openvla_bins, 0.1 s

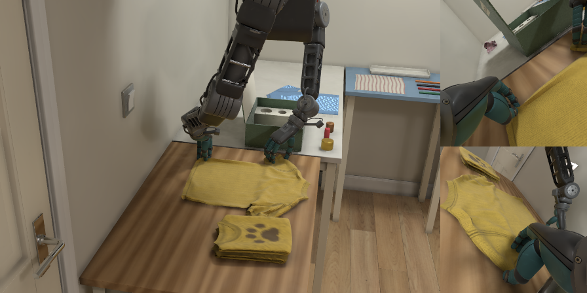R 224 45 2082, -12 88 46, -84 16 -52, 50, tips 15 14 124, 21 79 126, 4 79 125, -13 80 122. L -56 46 2074, -2 91 41, -21 39 -89, 0, tips 16 -49 120, 24 -57 125, 3 -55 124, -12 -52 122. Base. Camera 965, 2 -90 -44

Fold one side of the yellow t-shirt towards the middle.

128 129 128 128 128 128 84 128 135 127 128 124 127 128 126 128 128 128 128 128 128 128 128 128 128 0 128 128 128 128 128 128 128 128 128 128 128 128 128 128 128
